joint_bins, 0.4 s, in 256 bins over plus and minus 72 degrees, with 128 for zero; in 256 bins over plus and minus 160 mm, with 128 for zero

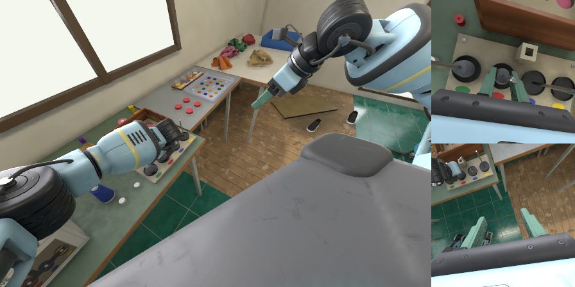R joints 103 86 -59 131 -87 81 21, 411 -352 1121, 46 19 -87, 41 -91 2, 67. L joints 100 -6 -106 59 -122 79 105, 598 -18 850, 43 25 -87, 50 -87 0, 27. Torso joints 455. Base. Head -30 50. Camera 151 -39 1366, 56 -32 -77, -50 -87 0

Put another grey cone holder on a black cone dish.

128 128 128 128 128 128 128 156 127 128 128 128 128 127 128 98 128 128 128 128 128 128
